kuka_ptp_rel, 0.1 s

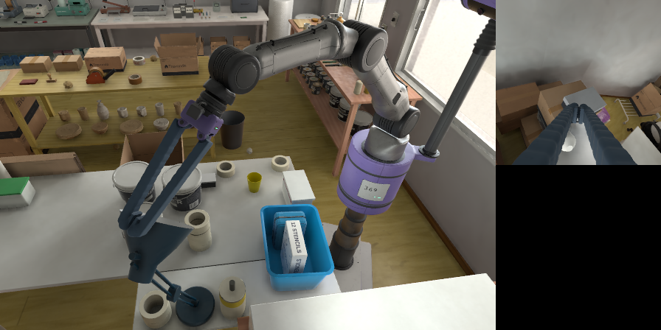R joints 38 42 49 3 45 151, 930 -690 1535, 58 -41 -71, -29 -91 30, 0. Torso joints 370. Camera 1294 -337 2113, -72 -18 -67, -26 97 2

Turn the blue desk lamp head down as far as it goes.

PTP_REL {A1 0.19, A2 -0.59, A3 1.64, A4 0.26, A5 -1.05, A6 -0.36}
